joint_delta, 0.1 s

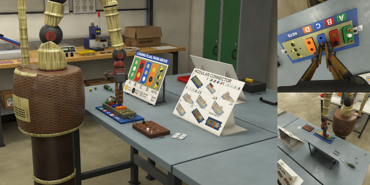R joints 35 12 52 105 -1 10 -4, 342 -220 74, 0 0 -100, 50 87 0, 9. Torso joints 413. Base. Camera -1179 -1857 725, 69 67 -26, 70 -72 0

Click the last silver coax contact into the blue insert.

R500500501500500500505515
